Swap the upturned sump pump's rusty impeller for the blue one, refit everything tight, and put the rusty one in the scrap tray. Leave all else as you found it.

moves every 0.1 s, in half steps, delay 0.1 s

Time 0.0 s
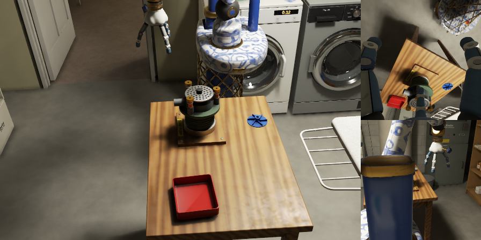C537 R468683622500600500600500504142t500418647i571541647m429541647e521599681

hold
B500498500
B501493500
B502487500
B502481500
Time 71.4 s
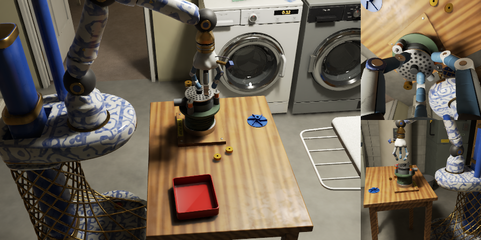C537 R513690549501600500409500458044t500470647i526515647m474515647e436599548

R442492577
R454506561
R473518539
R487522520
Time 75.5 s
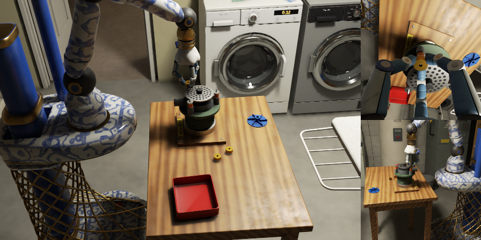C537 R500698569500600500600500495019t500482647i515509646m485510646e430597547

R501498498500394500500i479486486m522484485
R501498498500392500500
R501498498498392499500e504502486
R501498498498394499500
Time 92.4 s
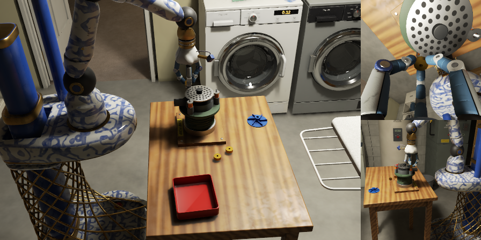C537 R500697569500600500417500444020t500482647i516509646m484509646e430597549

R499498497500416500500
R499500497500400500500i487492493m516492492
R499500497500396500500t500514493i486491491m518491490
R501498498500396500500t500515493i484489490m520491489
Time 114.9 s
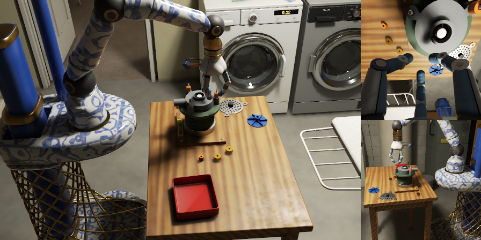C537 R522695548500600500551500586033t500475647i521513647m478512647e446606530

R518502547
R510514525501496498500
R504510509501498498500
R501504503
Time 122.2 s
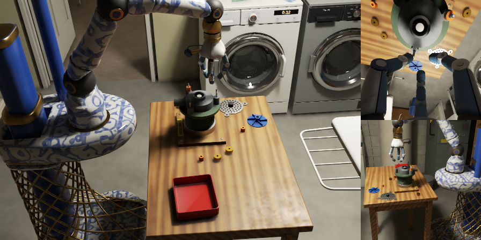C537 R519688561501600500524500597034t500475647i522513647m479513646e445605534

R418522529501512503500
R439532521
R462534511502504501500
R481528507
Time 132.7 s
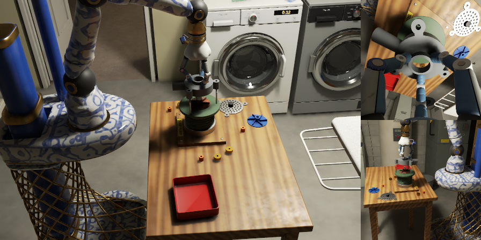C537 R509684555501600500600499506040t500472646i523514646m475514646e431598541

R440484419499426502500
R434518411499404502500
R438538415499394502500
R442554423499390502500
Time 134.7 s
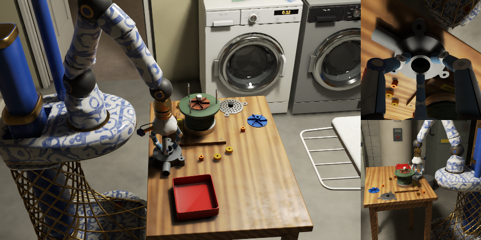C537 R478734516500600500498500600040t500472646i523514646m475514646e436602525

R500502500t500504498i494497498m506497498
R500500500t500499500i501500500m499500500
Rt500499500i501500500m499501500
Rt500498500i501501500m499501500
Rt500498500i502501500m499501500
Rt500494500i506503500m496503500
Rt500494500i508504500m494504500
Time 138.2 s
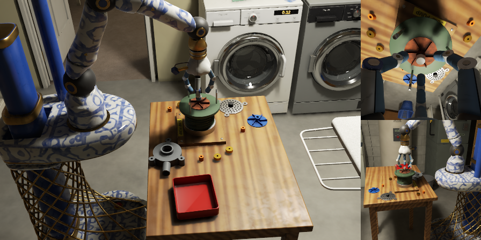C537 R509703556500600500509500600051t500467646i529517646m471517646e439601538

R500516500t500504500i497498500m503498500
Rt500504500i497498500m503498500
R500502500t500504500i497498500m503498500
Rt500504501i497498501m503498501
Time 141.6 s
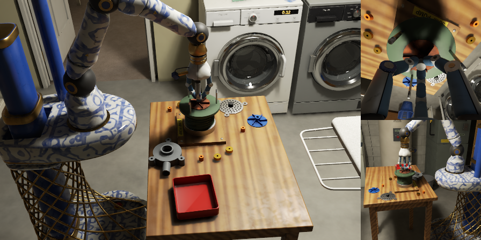C537 R509706556500600500510500600011t500487646i512506646m487508647e441602538

R500464500i480489487m523486485
R501490498t500513493i485491490m519489488
Rt500512494i487491492m518490490
R498500499t500511494i487493492m517490490
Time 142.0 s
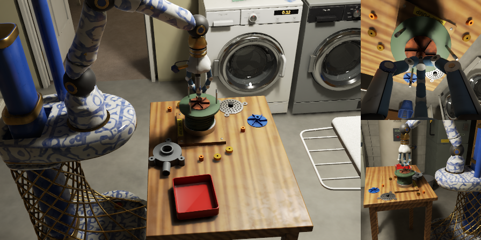C537 R509700556500600500509500600012t500487646i512506646m487508647e438601538

Rt500511495i488493493m516490491
Rt500510495i488494493m515490491
R504492498i489495494m514491492
R510476492t500509496m513491493
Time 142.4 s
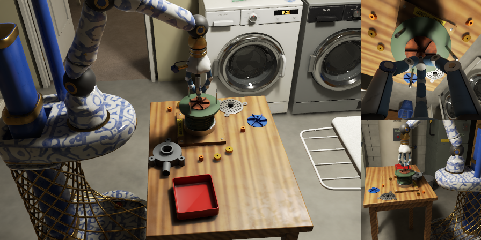C537 R509700556500600500509500600012t500487646i512506646m487508647e438601538

R530476479500502500500i490495495m513492493
R557494463500504500500
R576518451500506500500m512492493
R578538448501506498500m513492493
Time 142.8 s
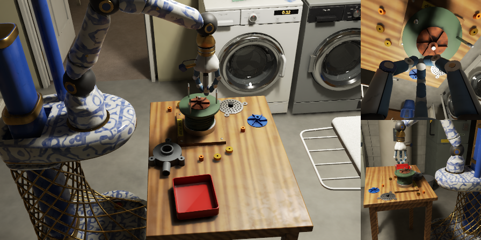C537 R518697549500600500512500599012t500487647i513506646m487509647e442603536

R573554449501508498500t500510495i488494493m514491492
R569564451500510500500t500511495i487493493m515490491
R564574458499510497500t500511494i487493492
R554584463499508497500m516490491
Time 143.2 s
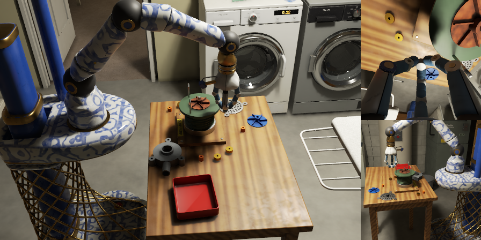C537 R534710538499600500518500598012t500487647i512506646m487508647e457614530

R544590471499508497500
R534596479499508497500t500511495i487494493
R523590486499506497500
R511576493
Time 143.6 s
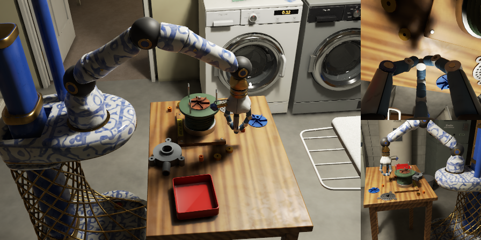C537 R542730532499600500523500597012t500487646i512506646m487508647e470627527

R504558498
R502540501
R500522500t500510495i489495494m514491492
R500508500500502500500t500508497i491496496m512492494
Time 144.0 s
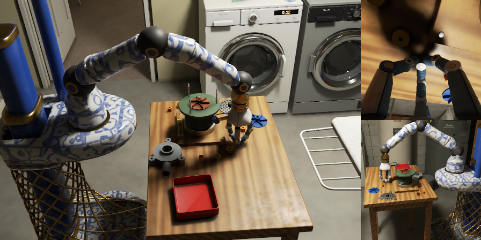C537 R543741532500600500524500597012t500487646i512506646m487508647e474634526

hold
R500498500500500500500
Rt500508496
R500500500
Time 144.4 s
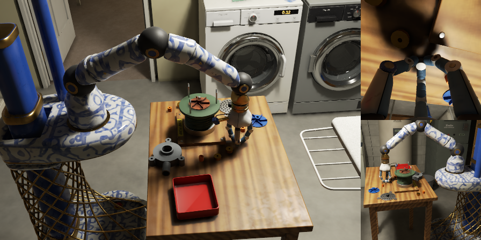C537 R543742532500600500524500597013t500486647i513507646m487508647e475635526

R500502500
R500502500
R500502500
R500504500
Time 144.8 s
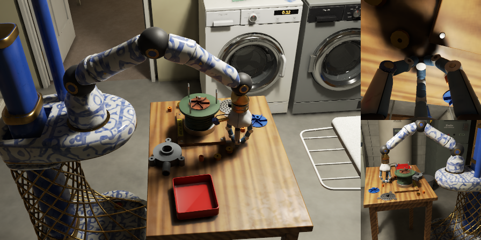C537 R543742532500600500524500597013t500486647i513507646m487508647e475635526

R500504500
R500500500
hold
hold
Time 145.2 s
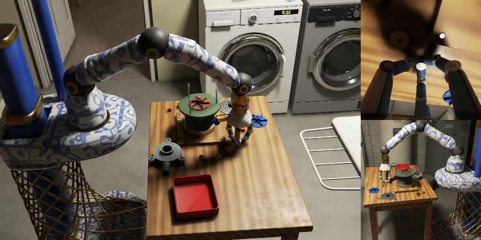C537 R544742532500600500524500597013t500486647i513507646m487508647e475635526

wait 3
R498498499t500504498i495498498m506496497
Rt500499500i499500500m501500500
R500498500i501500500m499500500
Rt500499500i501501500m499501500
Rt500498499i502501499m498501499
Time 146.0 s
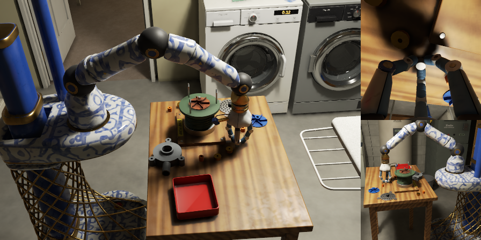C537 R543742532500600500524500597016t500485647i514507647m486509648e475635526

Rt500497499i502502499m498501499
Rt500492500i507505500m493503499
R500496500t500489500i509506500m491505499
R500482500i507505501m493504500
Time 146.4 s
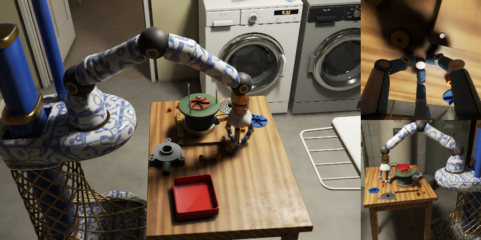C537 R543742532500600500524500597026t500479647i518510646m482511647e475635526

R497462501m496502500
R493436503500494500500t500499500
R491416506500486500500
R484414511500476500500i501500500
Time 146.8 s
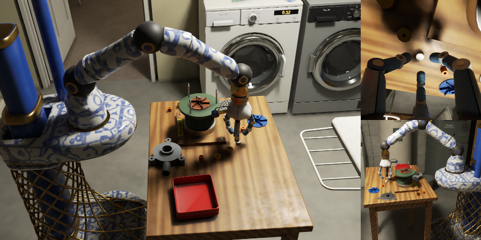C537 R543731532500600500521500598038t500472646i523514647m477514647e472630526

R479418515500468500500
R473422516499464502500
R468428520499464502500
R465434525500464500500
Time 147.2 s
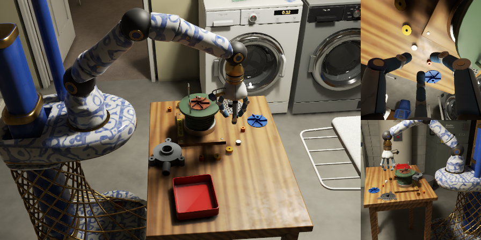C537 R538713536501600500497500600039t500473646i524514647m476514647e463620527

R461438528500464500500
R456442529501464503500
R452446531501464503500
R449452536499466502500
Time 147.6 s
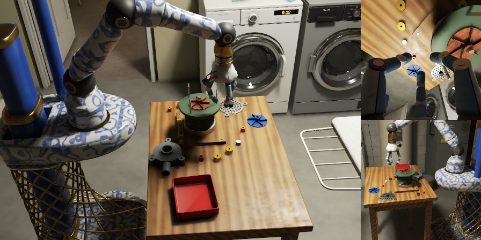C537 R529700542501600500470500595039t500473646i524514647m476514647e453611529

R445458538499466502500
R440474542501464503500
R437492543501466503500
R448518538500474500500
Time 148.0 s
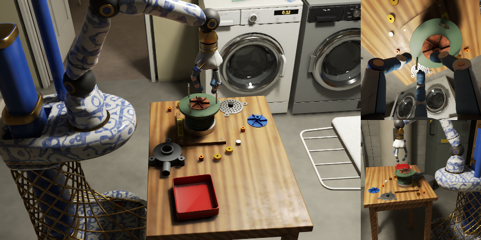C537 R516692551500600500445500584039t500473646i524514647m476514647e442603532

R462540526500482500500
R480542513501490503500
R492532505502496501500
R497518501
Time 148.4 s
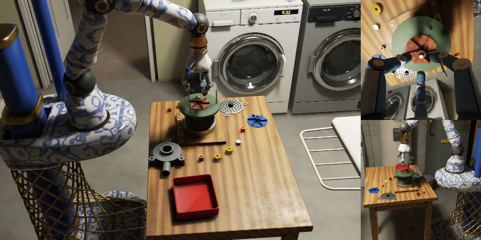C537 R509700556500600500436500577039t500473646i524514647m476514647e438601535

hold
hold
hold
R501510498t500505500i495497500m504497500
R501522498
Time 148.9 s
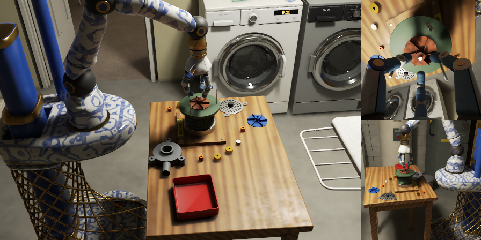C537 R509701556500600500436500576039t500473646i524514647m476514647e439602534

R501530498t500505500i495497500m504497500
R501530498t500505500i495497500m504498500
R500524500t500505500i495497500m504498500
R500516500t500505500i495497500m504498500
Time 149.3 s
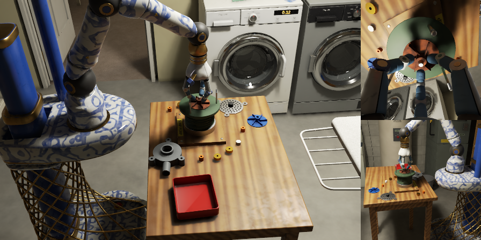C537 R509707556500600500436500577027t500479647i519511647m481511647e442603533

Rt500505500i495497500m505498500
Rt500505500i495497500m505498500
R500500500t500499500i499500499m505497500
Rt500506497i491495495m508495496
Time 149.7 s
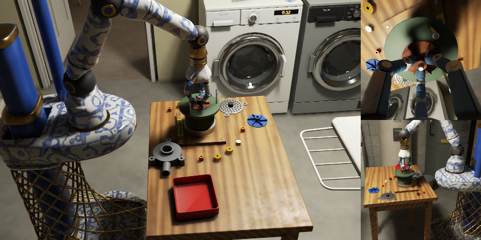C537 R509709556500600500436500577018t500484647i515508648m485509647e443604533

Rt500517491i477487485m521488486
Rt500526484i468482475m530483476
Rt500521488i473485481m525486482
hold
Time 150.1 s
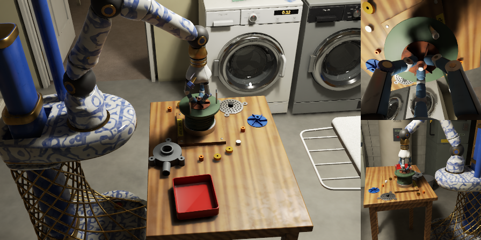C537 R509709556500600500436500577014t500486646i514507647m487509646e443604533

Rt500519489m524485482
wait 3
R500496500
R500494500
R500492500t500520489i471485480m525483481
R500490500t500523487i468484476m528482477
R500486500t500525484i466482472m531480473
R500486500t500526483i465482470m532480471
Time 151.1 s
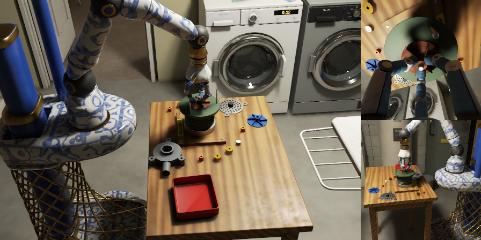C537 R509709556500600500436500577014t500486646i514507647m487508646e443604533

hold
hold
hold
R500486500t500524485i467483473m530480474
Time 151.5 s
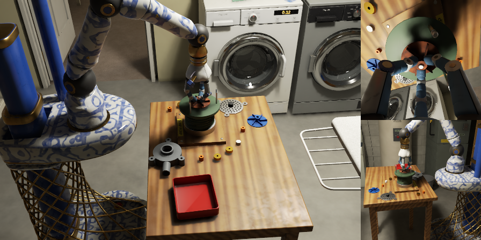C537 R509708556500600500436500577014t500486645i514507647m487509646e442603533

R500478500t500522487i468484476m528481476
R500474500t500521488i469485477m527482478
R500474500t500520488i470485478
R500466500t500520489i471486479m526483479
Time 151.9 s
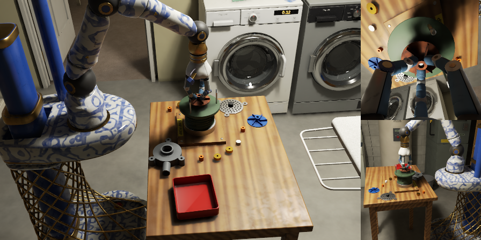C537 R509705556500600500436500577014t500486645i514507647m487508646e441603534

R500462500t500519489
R498462499i471486480m525483480
R499460494i472486480
R497454475499502502500t500519490
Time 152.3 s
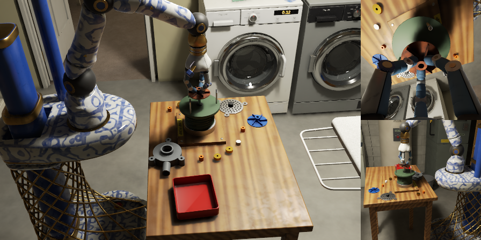C537 R509695555501600500436500577014t500486645i513507647m486508646e436600535

R494450449499504502500
R494466423500508500500
R494490404500512500500
R494510397500514500500i473487481m525484481
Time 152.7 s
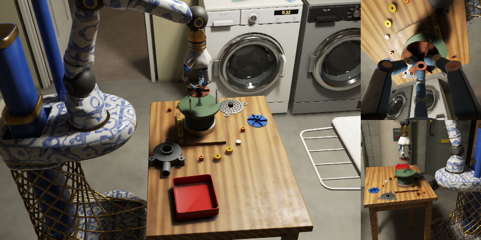C537 R508688542500600500439500579014t500485646i513507647m486508646e432599535

R493520396500514500500
R492526400499516502500
R492530400499516502500
R494534401498516499500e506514457
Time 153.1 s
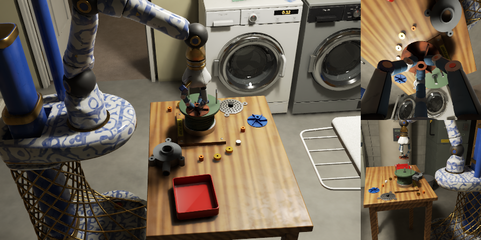C537 R506693520500600500449499586014t500485646i513507647m486508646e431599529

R493538403498516499500e508516453
R493540403500516500500
R494542404498516499500
R493544406498518499500
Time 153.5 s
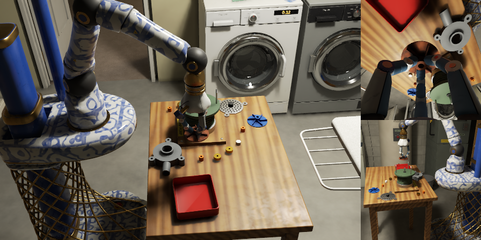C537 R504702498500600501460499592014t500485646i513507647m486508646e433603519

R494546409498516499500
R495550411498514499500
R495552414498514499500
R495550426500510500500
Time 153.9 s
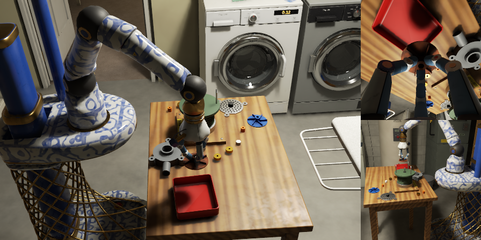C537 R503713478500600500471500596014t500485646i513507647m486508646e437610508

R497548441500506500500
R497538463
R498528480
R500514493
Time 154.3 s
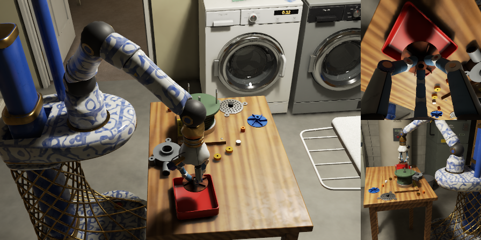C537 R502723466499600501475499597014t500485646i513507647m486508646e440617499

R501504498498500499500
hold
hold
R497516498
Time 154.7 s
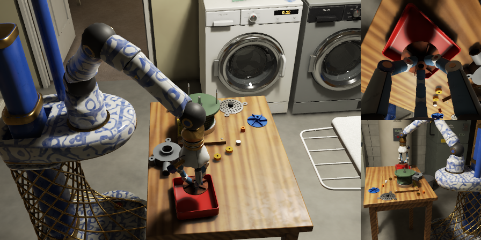C537 R502725466500600500475500597014t500485646i513507647m486508646e441618498

R496538495
R498554496
R498560499
R500548500
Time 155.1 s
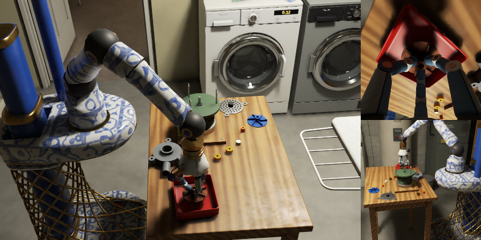C537 R501734465500600500475500597014t500485646i513507647m486508646e443621496

R500530500
R500514500
hold
hold
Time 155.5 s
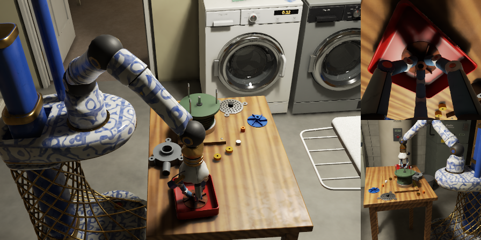C537 R501739465500600500475500597014t500485646i513508646m486508646e445625494

Rt500510495i485493492m514491491
Rt500499500i499500500m501500500
Ri501500500m499500500
R499500502t500499500i502501500m499501500
Rt500498500i502501500m499501500
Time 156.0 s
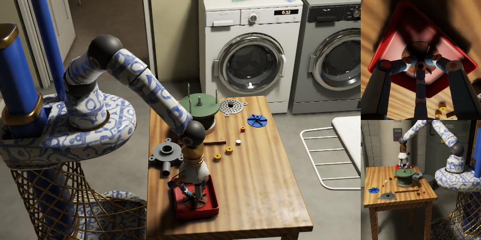C537 R501739465500600500475500597018t500483646i514508647m484509647e445625494

Rt500498500i502501500m498501500
R500500500t500491500i508505500m493504500
R500496500t500491500i509505500m492505500
R500480500i507504500m494504500
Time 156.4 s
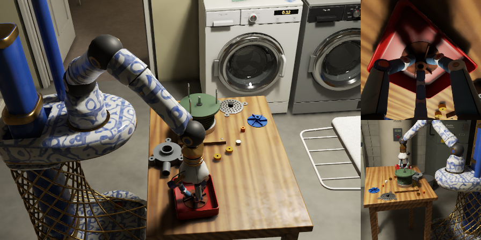C537 R501739465500600500475500597028t500478646i519511647m480511647e445625494

R504462505m497502500
R518460531500502500500
R535466560500504500500
R550478579500506500500
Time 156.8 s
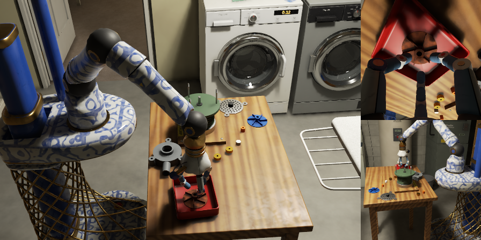C537 R504732470500600500476500597039t500473646i524514647m476514647e444621497

R557490590500510500500
R559498594502514501500
R557498593502516501500
R557498593501516498500
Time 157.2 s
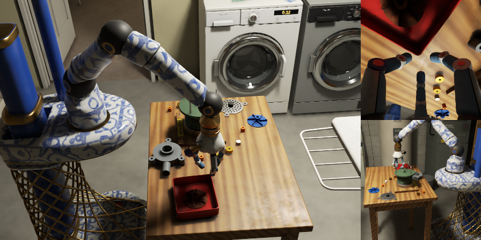C537 R517730489500600500484500599039t500473646i524514647m476514647e451620506

R557500593501516498500
R559500594500518500500
R557500593500518500500
R557502593501516498500
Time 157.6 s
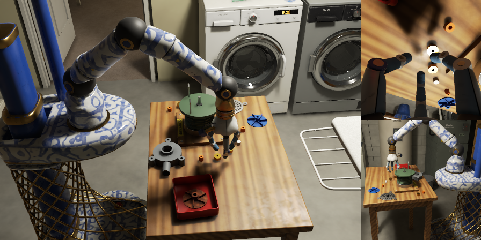C537 R530730510500600499498501600039t500473646i524514647m476514647e461622516

R557502593501516498500
R557502593502516501500
R559500594502518501500
R557502593501518498500
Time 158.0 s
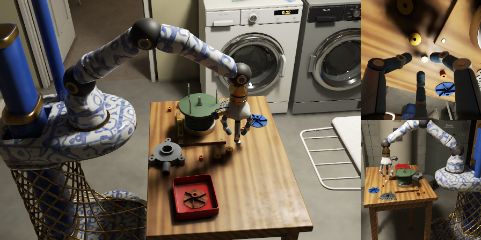C537 R543730530499600500510500599039t500473646i524514647m476514647e470628527

R557502593501516498500
R558502591501514498500
R558504589501514498500
R550502581501510498500
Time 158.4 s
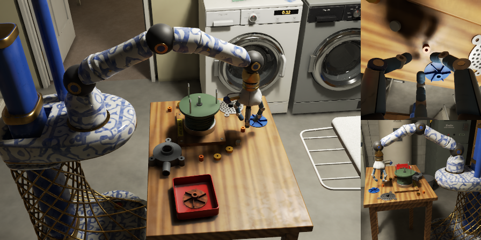C537 R556731551499600500522500597039t500473646i524514647m476514647e479638539

R543502570501506498500
R532502551
R522502533
R511500516
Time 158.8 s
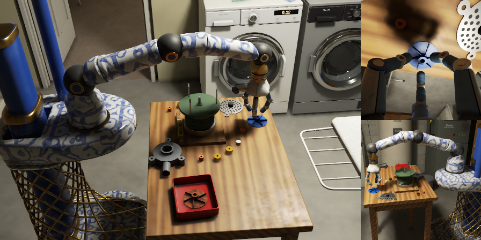C537 R564732565500600500526500596039t500473646i524514647m476514647e485651550

hold
R500500500500500500500
hold
hold
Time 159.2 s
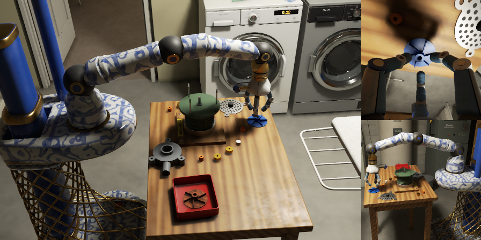C537 R565732566500600500526500596039t500473646i524514647m476514647e486654551

R504508498500498500500t500502500i497499500m503498500
R507520497500496500500t500504500i495497500m505497500
R506530499t500504500
R501530498500498500500t500504500i495497500m505497500
